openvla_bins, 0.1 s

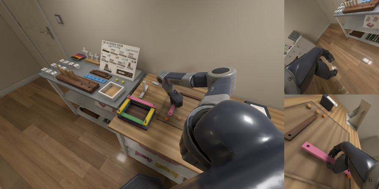R 238 71 774, 0 69 72, 85 37 -36, 19, tips 15 29 124, 23 62 126, 7 63 125, -10 40 60, -21 40 54. L -538 292 274, 0 69 72, 70 52 -49, 32, tips 15 -23 124, 23 -70 125, 7 -70 125, -10 -40 66, -22 -39 59. Base. Head -34 46. Camera 651, 0 -69 -72

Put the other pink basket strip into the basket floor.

119 119 114 128 120 120 11 128 128 128 128 128 128 128 128 128 128 129 127 128 129 126 128 128 128 128 128 128 86 128 128 128 128 128 128 128 128 128 128 128 128 128 128 128 128 128 128 128 128
